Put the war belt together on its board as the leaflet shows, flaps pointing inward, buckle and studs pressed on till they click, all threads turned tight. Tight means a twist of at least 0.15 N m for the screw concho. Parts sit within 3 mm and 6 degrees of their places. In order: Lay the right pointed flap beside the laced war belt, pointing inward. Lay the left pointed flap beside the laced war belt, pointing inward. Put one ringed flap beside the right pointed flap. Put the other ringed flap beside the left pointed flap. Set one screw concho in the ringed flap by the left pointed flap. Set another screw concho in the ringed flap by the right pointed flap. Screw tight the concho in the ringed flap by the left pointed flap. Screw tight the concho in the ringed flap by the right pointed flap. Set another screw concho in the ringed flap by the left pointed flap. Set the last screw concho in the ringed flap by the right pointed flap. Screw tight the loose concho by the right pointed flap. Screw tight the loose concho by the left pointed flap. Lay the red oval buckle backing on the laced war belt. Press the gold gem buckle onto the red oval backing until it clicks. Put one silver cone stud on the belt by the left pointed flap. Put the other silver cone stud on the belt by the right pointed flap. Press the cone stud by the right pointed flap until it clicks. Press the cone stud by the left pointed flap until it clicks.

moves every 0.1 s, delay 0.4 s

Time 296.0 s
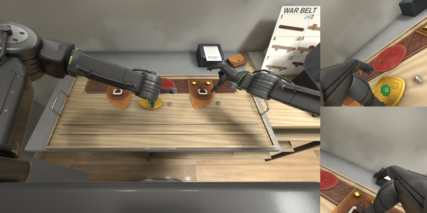C558 R550612356455586526497470595081t513490603i520589604m505590605r492534555l482533550e619564268 L486622342500600500522500402081t513511603i520411604m505411605r491467556l482468550e422548314 E500558

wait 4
L499510499e507499502
L500520499e511500503
L500525499e515499504
L500523499e516497504
L499517500e511499502
Re500500501 L499514499e507502502
hold
hold
hold
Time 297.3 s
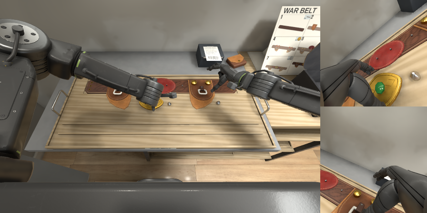C558 R550612356455586526497470595081t513490603i520589604m505590605r492534555l482533550e619564268 L487631342500600500522500402081t513511603i520411604m505411605r491467556l482468550e427548315 E500558

R499500499 L499500499t500497501i500505501m500503500
Lt500495501i500507501m500505500
Lt500496501i500507501m500505500
Lt500495500i500505500m500505500
Lt500494500i500505500m500505500
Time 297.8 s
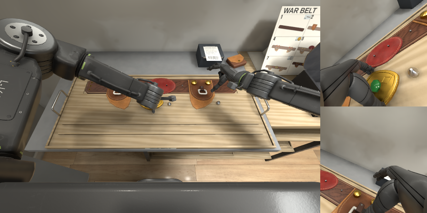C558 R550612356455586526497470595081t513490603i520589604m505590605r492534555l482533550e619563268 L486633342500600500522500402081t513511603i520411604m505411605r491467556l482468550e428548316 E500558

Li500505500m500505500
Lt500500501i500499500m500505500
Li500499500m500505500
Lt500490501i500504500m500502500
Lt501476500i499511501m500507500r500500498l501499499
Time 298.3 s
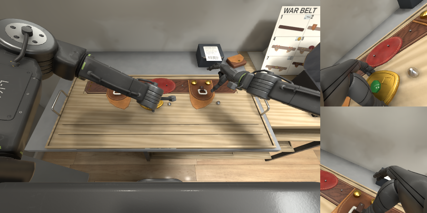C558 R550612356455586526497470595081t513490603i520589604m505590605r492534555l482533550e619563268 L486633342500600500522500402073t513504604i520420605m505419605r491467556l482468550e428548316 E500558

Lt501466498i499516501m500512499l501500498
Lt502465497i499518501m500516499r500500497
Lt501467497i499519500m500517498l501500498
Lr500500498l501500498
Lr500500498
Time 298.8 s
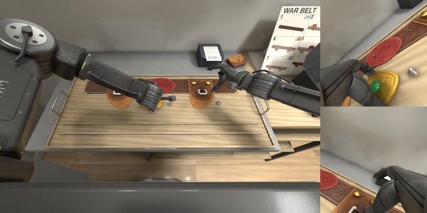C558 R550612356455586526497470595081t513490603i520589604m505590605r492534555l482533550e619563268 L486633342500600500522500402070t513502605i520420605m505420605r491467555l482467549e428548316 E500558

Lt502467497r500500498l500500498
hold
Lr500500498l500500498
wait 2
L499498499t503467497i497518500r500499498l500499499
L499493499
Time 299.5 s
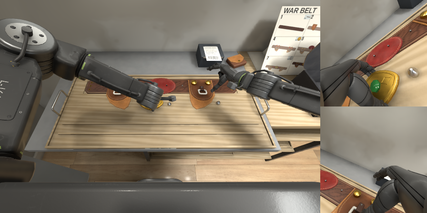C558 R550612356455586526497470595081t513490603i520589604m505590605r492534555l482533550e619563268 L486633342500600500522500402068t512501604i521421605m505420605r492467550l482467545e428548316 E500558

L499486500
L502479507
L506475516
L513480530500501500500e510489501
L518488543e518496503
L522495552500502500500e527505505
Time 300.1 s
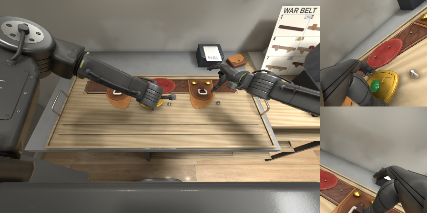C558 R550612356455586526497470595081t513490603i520589604m505590605r492534555l482533550e619563268 L487629343500600500522500402069t513501604i520420605m505421605r492466548l482466544e427546315 E500558

L522498554e530510505
L518505543
L512511529501501499500e518521503
L506513515t500467498m501516499r500499499l500499499e508523501
L502512506e502520500
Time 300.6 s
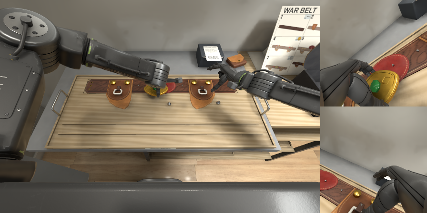C558 R550612356455586526497470595081t513490603i520589604m505590605r492534555l482533550e619563268 L494625359499600499520499402069t513501604i520420605m505421605r492466548l482466544e434545317 E500558

L499509501
L498504500501500500500
Lr499499500
L499500499
hold
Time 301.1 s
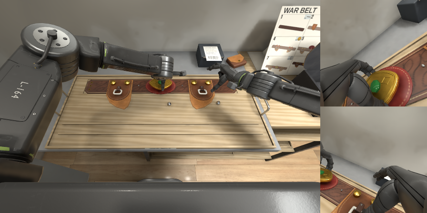C558 R550612356455586526497470595081t513490603i520589604m505590605r492534555l482533550e619563268 L497630367500600499519499402069t512502604i520421605m505421605r492465547l482465543e438552317 E500558

hold
hold
hold
Lt503467497
hold
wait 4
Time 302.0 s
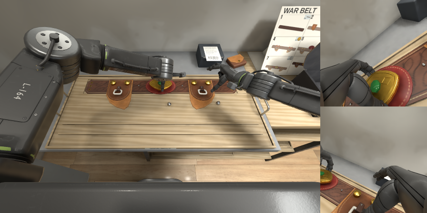C558 R550612356455586526497470595081t513490603i520589604m505590605r492534555l482533550e619563268 L497630367500600500519500402069t512502604i520421605m506421605r491464547l482465543e438553317 E500558

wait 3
L499501499
L499502500500499499500
L498503500
L499504499
L499504499500499500500
L499504499
hold
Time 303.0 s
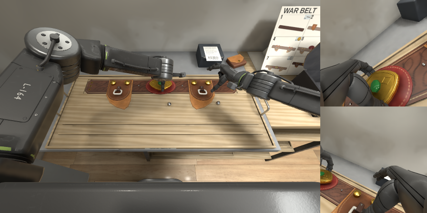C558 R550612356455586526497470595081t513490603i520589604m505590605r492534555l482533550e619563268 L497631368500600500520500402069t513502604i520421605m506421605r491464547l482465543e438554317 E500558

hold
hold
hold
hold
hold
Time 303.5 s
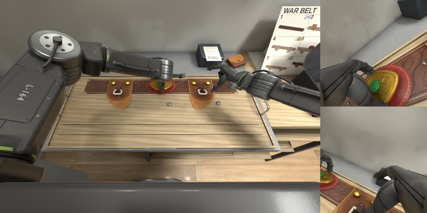C558 R550612356455586526497470595081t513490603i520589604m505590605r492534555l482533550e619564268 L497632368500600500521500402069t513502604i520420605m506421605r491464547l482465543e439555317 E500558

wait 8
Lt502472499i499516501m499513499
Lt501488501i500506501m500506500
Lt500501500i500499500m500499500
Lt500501500
Lt500501500i500498500m500498500
Lt500501500i500498500m500498500
Lt500504500i500496500m500496500
Lt500503500m500496500r500502502l501502502
Lr500501505l500501504
Lt500499500m500499500r500501504
Ll500500502
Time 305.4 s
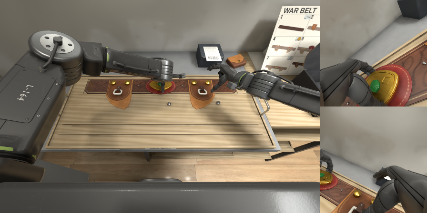C558 R550612356455586526497470595081t513490603i520589604m505590605r492534555l482533550e619564268 L497633368500600500521500402077t513506604i520416605m505417605r491464547l482465543e439555317 E500558

Lr500500502l500500503
L499498499
L499493498
L499488497500501500500t500497500i500503500m500502500r500500503l501500502
L499487497t500491500i500509500m500507500
L499488498t500486500i500513500m500512500
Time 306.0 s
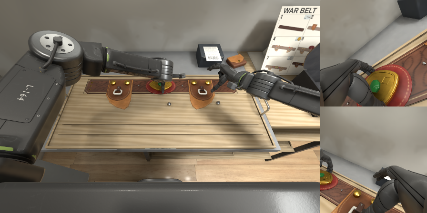C558 R550612356455586526497470595081t513490603i520589604m505590605r492534555l482533550e619563268 L497633368500600500521500402080t513507604i520414605m505415605r491466553l481467548e439555317 E500558

Lt500492500i500511500m500512500
Lt500494500i500506500m500505500
L499499499t500496500i500501500
L499500499t500487500i500505500m500504500r500500499l500500499
L499501499t500499500i500501500m500503500r501500500l500501500
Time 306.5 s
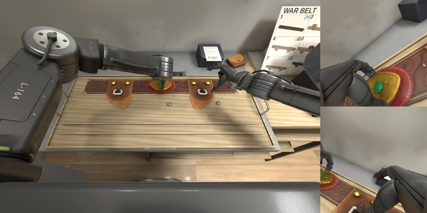C558 R550612356455586526497470595081t513490603i520589604m505590605r492534555l482533550e619563268 L497628367500600500520500402057t513495604i520427605m505425605r491466556l482467550e438552317 E500558

L499501499m500502500
L499501499
L499501499
L499501499r499500500
L499501499
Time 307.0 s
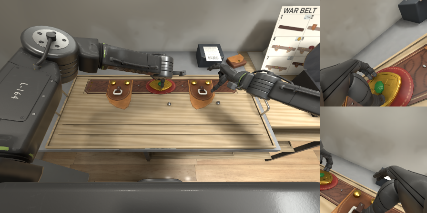C558 R550612356455586526497470595081t513490603i520589604m505590605r492534555l482533550e619563268 L497629367500600500520500402047t513489604i520430605m505430605r492466555l482468550e438552317 E500558

L499502499
L499503498
L499504498
L499505498
L499506499
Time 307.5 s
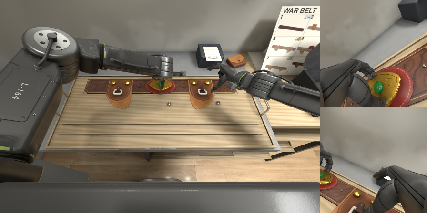C558 R550612356455586526497470595081t513490603i520589604m505590605r492534555l482533550e619563268 L497629367500600500520500402050t513492604i520430605m505429605r491466555l482468550e438553317 E500558

L499507499
L499509499
L499510499
hold
Lt500500501i500499501m500500501
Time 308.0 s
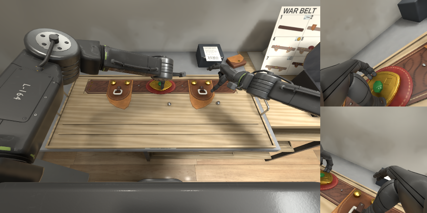C558 R550612356455585526497470595081t513490603i520589604m505590605r492534555l482533550e619564268 L497630368500600500520500402050t513492604i520430605m505429605r491466555l482468550e438554318 E500558

hold
L499509498
Lm501500501
hold
Li501498500
hold
Lt501501500
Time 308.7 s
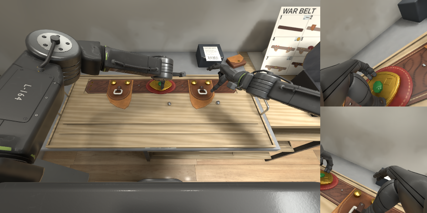C558 R550612357455586526497470595081t513490603i520589604m505590605r492534555l482533550e619564269 L497630368500600500520500402050t512492605i520430606m505429605r491466555l482468550e438554318 E500558

hold
hold
Li500498499
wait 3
L499504498i500501500
L499498498t501503500i500498500m501496501
L499495498t501510500i500493501m501489502
L499493498t501518499i500487501m501481501
Lt500515499m501478499
L499495498t499508499i500493499m500490498
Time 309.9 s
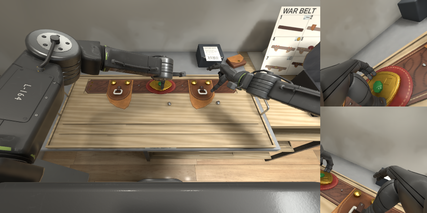C558 R550612356455586526497470595081t513490603i520589604m505590605r492534555l482533550e619564268 L497630368500600500520500402051t513492605i520428605m505429605r491466555l482468550e438554318 E500558

Li500496499m499499499
L499499499m499504500e505498501
hold
L499501499
hold
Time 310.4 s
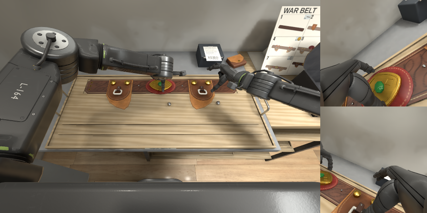C558 R550612356455586526497470595081t513490603i520589604m505590605r492534555l482533550e619563268 L497628367500600500520500402081t513509604i520414605m506409605r491466555l482468550e437553317 E500558

hold
L499500499
L499501499
L499503499
L499505499
L499506499
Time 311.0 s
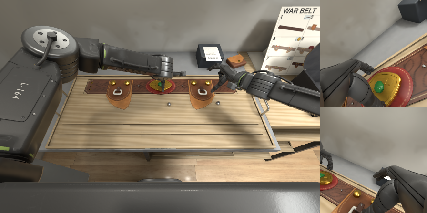C558 R550612356455586526497470595081t513490603i520589604m505590605r492534555l482533550e619564268 L497629367500600500520500402081t513509604i520412605m506412605r491466555l482468550e438552317 E500558

L499507499
L499507499
L499507499
hold
hold
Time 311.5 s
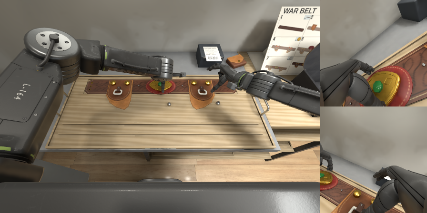C558 R550613356455586526497470595081t513490603i520589604m505590605r492534555l482533550e619564268 L497631367500600500520500402081t513509604i520412605m506412605r491466555l482468550e438554317 E500558

hold
Lt500498501i500504501m500503500
Lt500496501i500506501m500505500
Lt500495501m500505500
L499500499m500505500
Li500498500m500505500
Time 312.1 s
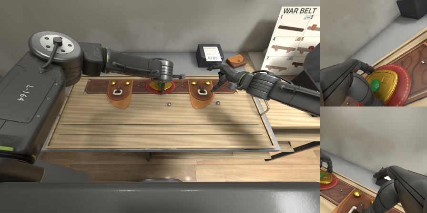C558 R550613356455586526497470595081t513490603i520589604m505590605r492534555l482533550e619564268 L497633367500600500520500402081t513509604i520413605m506412605r491466555l482468550e439555317 E500558

Lm500505500
Lt500500501i500502500m500502500
Lt500492502i499507501m500505500r500500498l500499499
Lt500485502i499510501m500509500l501500498
Lt500483502i499510501m500511500r500500497
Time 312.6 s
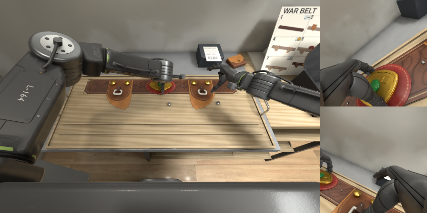C558 R550613356455586526497470595081t513490603i520589604m505590605r492534555l482533550e619564268 L497633367500600500520500402076t513505605i520415606m505418605r491466555l482468550e439555317 E500558

Lt500483502i499511501m500512500l501499498
Lr500500498l501500498
L499499498r500500498
Lt501483502i500510501r500500498l500500498
hold
L499499498r500500498l500500498
hold
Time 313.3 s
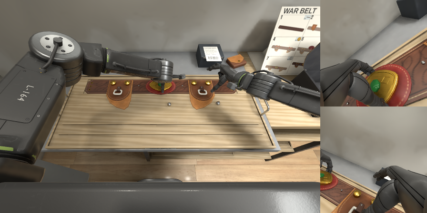C558 R550613356455586526497470595081t513490603i520589604m505590605r492534555l482533550e619564267 L497633367500600500520500402070t512502606i520419606m505419605r491466551l483467547e439555317 E500558

Lr500499498l500499498
hold
hold
hold
L499497498i498510501r500499499l500499499
L499496498
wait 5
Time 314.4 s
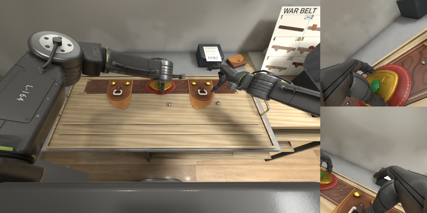C558 R550613356455586526497470595081t513490603i520589604m505590605r492534555l482533550e619564267 L497633367500600499520499402070t513502606i520419606m505420605r492465547l482465543e438555317 E500558

hold
Lt500483502i500509501m500510499r500499499
L499498499t500492502i500504501m500505500
L499499499t500501500i499500500m500499500r500501500
Li499499500r500501501
Lt500501500i500498500m500498500
Lt500501500i500498500m500498500
L499499499t500502500i500497500m500497500
hold
Lt500502499i500497499m500495500r500500502l500501502
Lt500502499
Lt500503499i500498499r500501505l501502505
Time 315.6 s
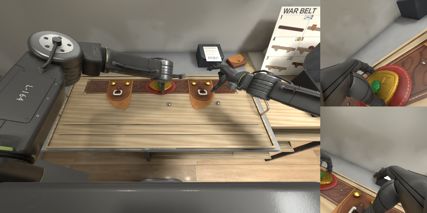C558 R550613356455586526497470595081t513490603i520589604m505590605r492534555l482533550e619564268 L497632367500600500520500402077t513505605i520416606m505417606r492465548l482465543e438555317 E500558

Ll500500503
Lr500500502l500500502
L498499499t500501500r500500502l500500501
Li501496499l500500501
Ll500500501
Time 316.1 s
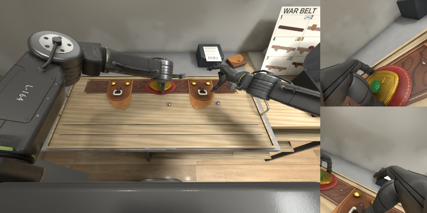C558 R550613356455586526497470595081t513490603i520589604m505590605r492534555l482533550e619564268 L497632367500600500520500402081t513508604i519416606m505412606r492466552l482467547e439555317 E500558

Lr500500502l500500501
Ll501501502
hold
hold
hold
hold
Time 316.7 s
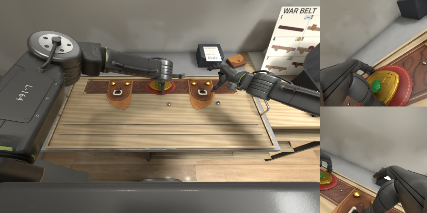C558 R550613356455586526497470595081t513490603i520589604m505590605r492534555l482533550e619564268 L497632367500600500520500402081t513509604i520412605m505412606r492466555l482467549e438555317 E500558

R501501496499501498500t500509501i500492501m500495500 L499490498
R503503494497501496500t500515501i500487501m500489500 L499480497500501500500t500495501i500503501m500502500
R505505490495502493500t500515501i500486501m500488500 L502473491500507500500t500489501i500508501m500507500
R506507488494502491500t500512500i500489500m500488500 L505474483500514500500t500486501i500512501m500511500e487480498
R507508487493502489500t500513500i500489500m500488500 L507481478500520500500t500489500i500510500m500511500e486481498
R508509487493502489500t500513500i500489500m500488500 L507489475500522500500t500490499i500508499m500511499
R509509487493502489500t500506500i500490500m500488500 L508495474500523500500t500490499i500509499m500512499
R509510487493503489500t500504500i500495500m500495500 L508499473500524500500t500489500i500510500m500512500
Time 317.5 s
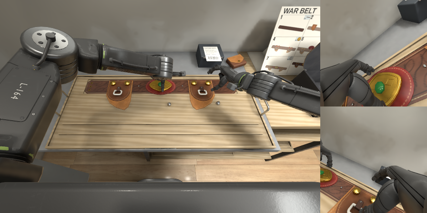C558 R552614354460588523497473596060t513504605i520575606m505579605r492534555l482533550e620563267 L497627366500600500516500401072t513502605i520418606m505416606r492466555l482468550e435550317 E500558

R508510487493503488500t500502500i500497500m500495500 L508501473500525500500t500495500i500511500m500510500
R508509486492503488500i500498500m500499500 L508501473499525500500t500497500i500505500m500505500
R508509486492502488500t500507499i500495499m500497499r500500498l501500498 L508501473499524499500t500501500m500501500e491497498
R508509487492502489500t500501500i500499500m500499500r500499500l501500500 L508502473499524499500t500495500i500502500m500502500e492495498
R508510487493502489500i500501500r500500501 L508503473500524499500t500499500i500502500m500501500
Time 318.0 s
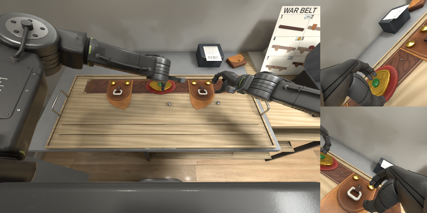C558 R556618349474595516497483599034t513516605i520562606m505563605r492534555l482533550e620561267 L501623356499600500484500401039t513485604i520434605m505435605r492466555l482468550e430546316 E500558

R508510487493503489500r500500501l500500501 L508503474500524500500t500497500i500503500m500502500
R507508488494502490500 L507503477500521500500t500499500i500501500
R505506490495502491500t500499500 L505502481499517500500
R503504493496501494500 L503502487499511500500i500499500
Lm500499500
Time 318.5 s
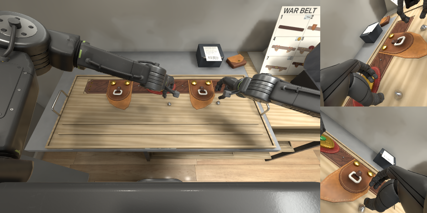C558 R560622343490599506499494600029t513519604i520560605m505561605r492534555l483533550e620561268 L505624346500600500452500412031t513482604i520439605m505439605r492466555l482468550e426545315 E500558

hold
hold
hold
L499499499t500501500
hold
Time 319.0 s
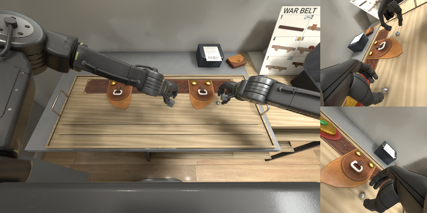C558 R563625340500600500501500600030t512518605i520560605m505561605r492534555l482533550e619562269 L507625340499600500436499423030t513482604i520439605m505440605r492466555l482468550e426544315 E500558

hold
R498499500
hold
hold
R499499499
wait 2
R499508498 L500508498501500499500
R500516498 L500517498
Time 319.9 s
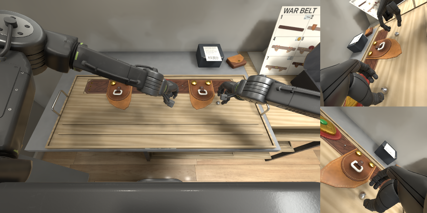C558 R563625341500600500501500600030t512518605i520560605m505561605r492534555l482533550e619562270 L507625340499600500436499423031t513482604i520439605m505439605r492466555l482468550e426544315 E500558

R500520498501499500500 L500520498
R500518499 L499518499
R499515498 L499514499
R499512498500500500500 L499512499e504507501
Le504503501
L499504499
L499501499
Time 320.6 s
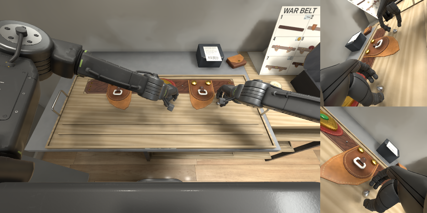C558 R563631340500600500500500600030t512518604i520560605m505561605r492534555l482533550e618564270 L507631340500600500436500423031t513482604i520439605m505439605r492466555l482468550e426550315 E500558

R499500499t500503500i500497500m500497500 Lt500497500i500503500m500502500
Rt500505500i500495500m500495500 Lt500495500i500505500m500505500
Ri500495500m500495500 Li500505500
Rt500505500i500495500m500495500 Lt500495500i500505500m500505500
R499500500t500505500i500495500m500495500 Lt500496500i500505500m500505500
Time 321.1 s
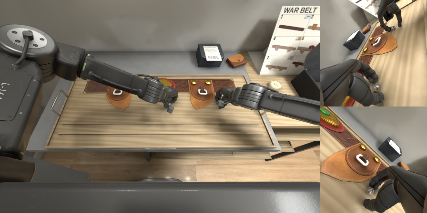C558 R563633340500600500500500600029t512518604i520560605m505561605r492534555l482533550e618565270 L507633340500600500436500423030t513482604i520440605m505439605r492466555l482468550e427551316 E500558

Rt500505500i500494500m500495500 Lt500496500i500505500m500505500
Rt500506500i500494500m500495500 Lt500495500i500506500m500505500
Rt500506500i500494500m500495500 Lt500495500i500506500m500505500
Rt500503499i500498499m500495500 Lt500496500i500506500m500501500
Rt500504499i500498499m500499500 Lt500499500i500506500
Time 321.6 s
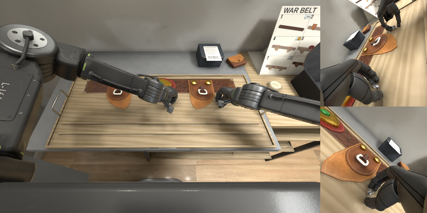C558 R563633340500600500500500600018t512523605i520553606m505553605r492534555l482533550e618565271 L507633340500600500436500423018t513477605i520447605m505446605r492466555l482468550e427551316 E500558

Rt501509498i499496499m500498499 Lt500494499i499502499m500503499
Rt501514496i499494498m500497497r500500498l500500498 Lt500489497i498503498m500506498r500500499l500499499
Rt502517495i499492498m499495497l501500498 Lt501485495i498504497m499507497r500500497l500500498
Rr500500497 Lt501484495i499505498
Rl501500498 Lm499507497l501500498
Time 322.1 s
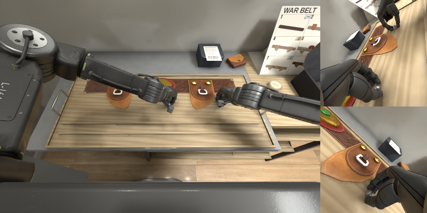C558 R563633341500600500500500600013t512523605i520549605m505549606r492534555l482533550e618565271 L507633340500600500436500423013t513476605i521454606m505449606r492466555l482468550e427551316 E500558

Rt502514496i498493497r500500498 Lt500491498i500503500m500507498r500500498l501499498
Rm500495498r500500498l500500498 Lt500492498r500500498
Li499502499m501506498r500500498l500500498
Rt503514496r500500498l500500498 Lt500490497i499503498m500507497r500500498l500500498
Lt500488497r500500498
